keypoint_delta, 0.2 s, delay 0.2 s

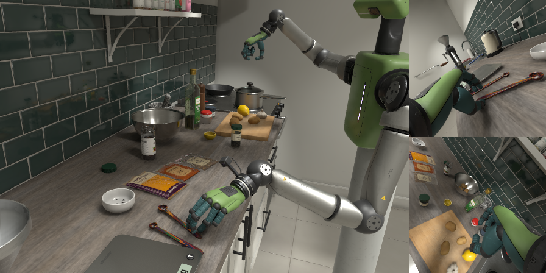R 227 183 1544, 0 100 0, -99 0 -13, 13, tips 17 27 106, 18 67 107, 6 43 74, -10 40 66, -21 39 59. L -7 491 682, -51 82 -25, 54 54 65, 25, tips 15 -27 124, 24 -67 125, 7 -67 125, -10 -40 66, -22 -39 59. Camera 515, 1 34 94, 100 -2 0

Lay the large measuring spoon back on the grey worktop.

R500500500504500501496500500t500500501i500500500m500500500r500500499l500500500 L504493502503503503497497496t500505501i500500500m500500500r500500500l501500500
